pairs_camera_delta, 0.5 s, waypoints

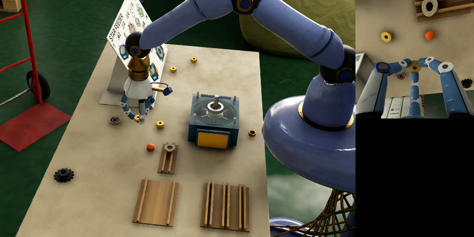R -120 -6 1457, -4 79 61, -70 41 -58, 20, tips 0 -16 146, 15 8 145, -18 10 145. Base. Camera 980, 4 -79 -61

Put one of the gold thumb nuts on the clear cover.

position x=+89 y=-55 z=+34 rotation rx=+2.3 ry=-48.5 rz=-38.2 grip=-15 thumb thumb_x=+0 thumb_y=+17 thumb_z=-9 index index_x=-20 index_y=-11 index_z=-12 middle middle_x=+20 middle_y=-12 middle_z=-11 | base forward=+0 left=+0 turn_left=+0.0
